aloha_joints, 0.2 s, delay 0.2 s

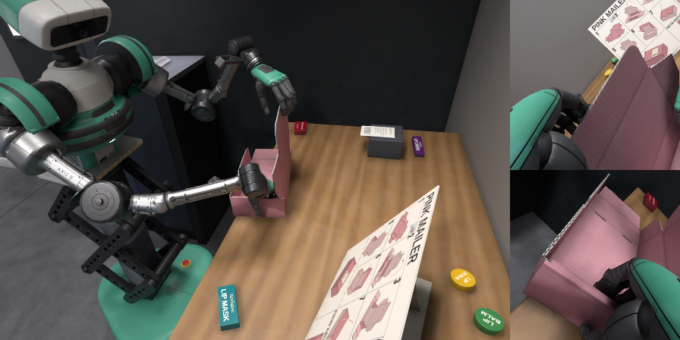R joints 59 10 -45 56 76 -81 -72, 549 3 23, 0 3 -100, -17 98 3, 24, tips 15 31 123, 21 69 125, 5 70 125, -12 69 121, -27 68 109. L joints 44 27 -9 111 46 -88 -2, 561 176 260, 22 -13 -97, -84 48 -26, 63, tips 15 -8 124, 21 -86 125, 4 -85 125, -13 -86 121, -27 -88 109. Torso joints 255. Base. Camera 822 -647 649, -32 76 -57, 94 33 -9
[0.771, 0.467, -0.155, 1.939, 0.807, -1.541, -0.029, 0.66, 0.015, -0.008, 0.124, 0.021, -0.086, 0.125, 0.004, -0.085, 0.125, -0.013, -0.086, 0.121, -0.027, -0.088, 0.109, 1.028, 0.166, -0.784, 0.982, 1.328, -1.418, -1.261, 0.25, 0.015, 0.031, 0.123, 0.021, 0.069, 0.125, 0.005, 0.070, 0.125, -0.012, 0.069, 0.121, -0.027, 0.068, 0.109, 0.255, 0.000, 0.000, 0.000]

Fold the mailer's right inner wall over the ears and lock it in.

[0.771, 0.467, -0.155, 1.939, 0.807, -1.541, -0.029, 0.65, 0.015, -0.008, 0.124, 0.021, -0.086, 0.125, 0.004, -0.086, 0.125, -0.013, -0.086, 0.121, -0.027, -0.088, 0.109, 1.006, 0.173, -0.729, 0.951, 1.395, -1.420, -1.334, 0.08, 0.016, 0.044, 0.119, 0.021, 0.060, 0.123, 0.005, 0.064, 0.123, -0.012, 0.068, 0.121, -0.027, 0.067, 0.109, 0.255, 0.000, 0.000, 0.000]
